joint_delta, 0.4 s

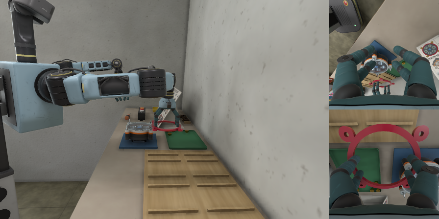R joints 103 58 -103 89 -84 88 79, 518 -333 145, 1 -1 -100, -65 76 -1, 93, tips 18 -55 132, 19 54 132, -19 54 132, -19 -55 131. L joints 99 19 -88 62 -74 89 38, 571 55 212, -2 -25 -97, 99 -10 0, 36, tips 18 26 130, 19 -26 131, -19 -26 131, -19 26 131. Torso joints 703. Base. Camera -219 -827 422, 80 55 -23, 58 -81 5

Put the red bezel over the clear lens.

R485371517559515482685518t501485495i500520493m500520493r500485495 L500501500501500499501501t500500500i500500500m500500500r500500500 B500500500
